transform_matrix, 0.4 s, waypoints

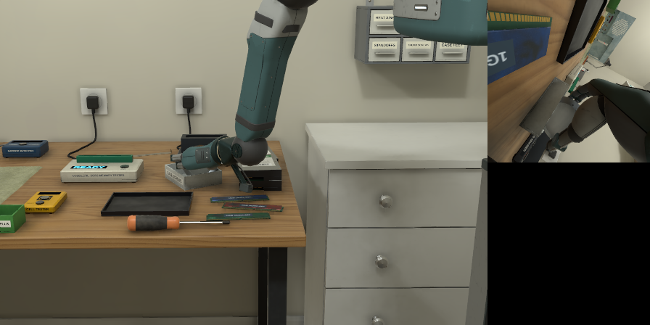R 478 -531 59, 4 -95 -31, 100 5 -3, 82, tips 15 -5 125, 21 94 125, 4 91 125. Camera 378 842 444, -1 -96 -27, -100 1 0
matrix: -0.042 0.998 0.037 0.478 0.310 0.048 -0.949 -0.531 -0.950 -0.029 -0.312 0.059; gripper: 0.082; thumb: 0.015 -0.005 0.125; index: 0.021 0.094 0.125; middle: 0.004 0.091 0.125

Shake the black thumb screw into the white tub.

matrix: -0.037 0.998 0.047 0.477 0.264 0.055 -0.963 -0.529 -0.964 -0.024 -0.265 0.068; gripper: 0.067; thumb: 0.015 0.010 0.127; index: 0.021 0.085 0.126; middle: 0.004 0.086 0.125
